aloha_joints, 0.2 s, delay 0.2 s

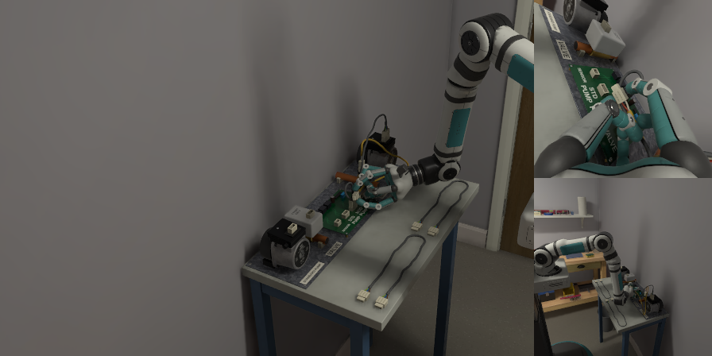R joints 27 68 103 108 76 -67, 637 -35 70, 72 67 -19, 62 -74 -25, 39, tips 0 28 100, 20 -6 147, 16 22 108, -16 22 108, -20 -7 147. Torso joints 805. Base. Camera -16 1241 1010, 52 -68 -52, -82 -56 -9
[0.474, 1.179, 1.803, 1.886, 1.332, -1.162, 0.25, 0.000, 0.028, 0.100, 0.020, -0.006, 0.147, 0.016, 0.022, 0.108, -0.016, 0.022, 0.108, -0.020, -0.007, 0.147, 0.805, 0.000, 0.000, 0.000]

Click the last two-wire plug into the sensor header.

[0.475, 1.180, 1.803, 1.886, 1.335, -1.161, 0.25, 0.000, 0.028, 0.100, 0.020, -0.006, 0.147, 0.016, 0.022, 0.109, -0.016, 0.022, 0.109, -0.019, -0.007, 0.147, 0.805, 0.000, 0.000, 0.000]
